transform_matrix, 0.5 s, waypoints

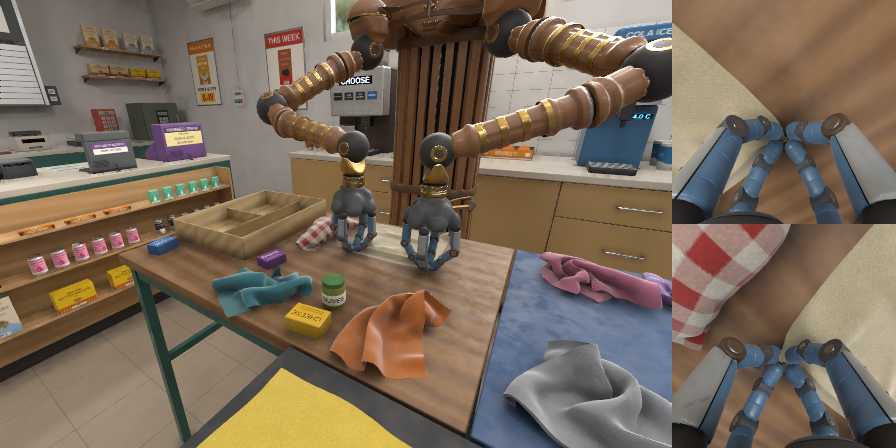R 563 -16 15, 0 0 -100, -2 100 0, 15, tips 0 -18 176, 16 0 175, 0 16 175, -15 -1 175. L 556 201 15, 0 0 -100, -5 100 0, 14, tips 0 17 176, 16 0 175, 0 -16 175, -16 0 174. Base. Camera 1256 401 391, -77 -53 -36, -56 83 -2
right matrix: -1.000 -0.022 0.004 0.563 -0.022 1.000 -0.003 -0.016 -0.004 -0.003 -1.000 0.015; gripper: 0.015; thumb: 0.000 -0.018 0.176; index: 0.016 0.000 0.175; middle: 0.000 0.016 0.175; ring: -0.015 -0.001 0.175
left matrix: -0.998 -0.055 -0.001 0.556 -0.055 0.998 0.004 0.201 0.001 0.004 -1.000 0.015; gripper: 0.014; thumb: 0.000 0.017 0.176; index: 0.016 0.000 0.175; middle: 0.000 -0.016 0.175; ring: -0.016 0.000 0.174
base: 0.000 0.000 0.000

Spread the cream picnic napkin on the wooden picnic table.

right matrix: -1.000 -0.021 0.003 0.571 -0.021 1.000 -0.002 -0.016 -0.002 -0.002 -1.000 0.018; gripper: 0.014; index: 0.016 0.000 0.174; middle: 0.000 0.015 0.175; ring: -0.015 0.000 0.174
left matrix: -0.998 -0.055 -0.002 0.564 -0.055 0.998 0.000 0.200 0.002 0.000 -1.000 0.019; gripper: 0.012; middle: 0.000 -0.014 0.175; ring: -0.015 0.000 0.174
